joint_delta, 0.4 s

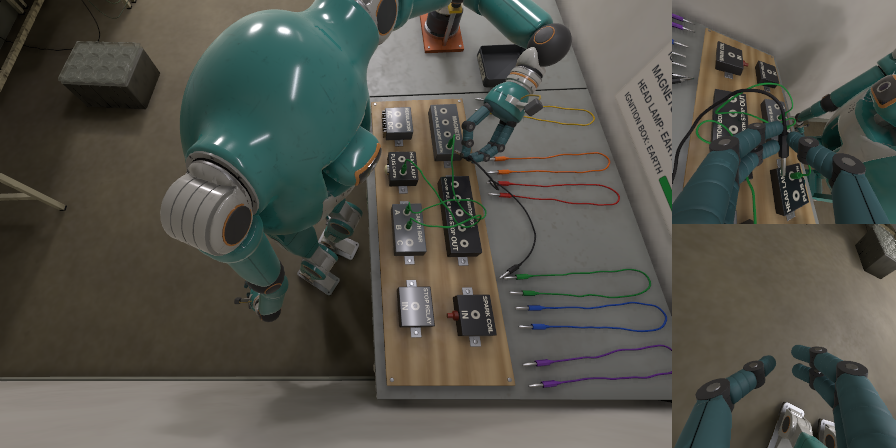R joints 22 -1 125 24 91 41 19, -128 -315 360, -67 7 -74, -38 82 43, 17, tips 0 -18 145, 12 16 146, -12 16 146. L joints 33 75 -13 121 127 -68 66, 344 163 984, -14 -83 -54, -83 -20 52, 5, tips 0 11 145, 12 -9 146, -12 -12 146. Torso joints 452. Base. Camera 314 -301 1580, -22 29 -93, 87 50 -5

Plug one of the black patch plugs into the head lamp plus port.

R500500500500500500500501t500500500i500500501m500500501 L243395658540560470166495t500487494i500511495m500511496 B500500500
